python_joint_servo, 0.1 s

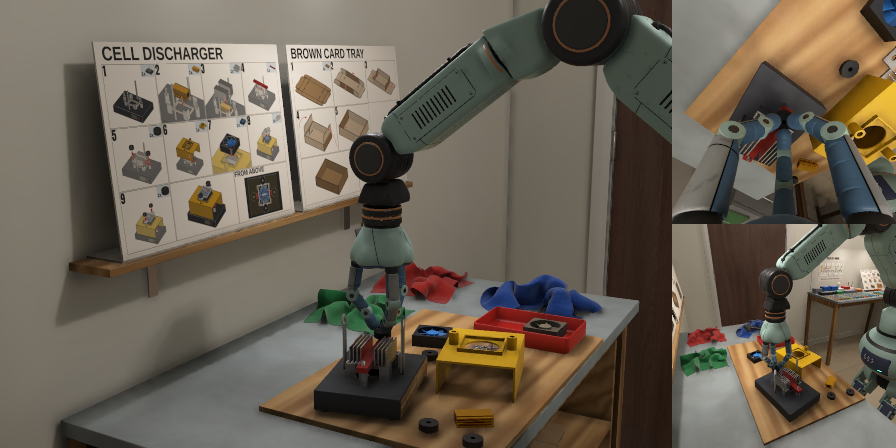R joints 1 34 84 0 53 159, 550 -10 104, -1 0 -100, -94 -33 0, 10, tips 0 -13 147, 11 6 147, -11 7 147. Torso joints 262. Base. Camera -24 1043 495, 52 -83 -20, -85 -53 -1
arm.servo_j([0.018, 0.601, 1.471, 0.006, 0.926, 2.779])
arm.gripper.move(0.010)
arm.move_thumb(0.000, -0.013, 0.147)
arm.move_index(0.011, 0.006, 0.147)
arm.move_middle(-0.011, 0.007, 0.147)
torso.move(0.262)
base.move(0.000, 0.000, 0.000)

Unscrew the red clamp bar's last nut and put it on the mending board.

arm.servo_j([0.019, 0.615, 1.474, 0.011, 0.909, 2.827])
arm.move_middle(-0.012, 0.007, 0.147)
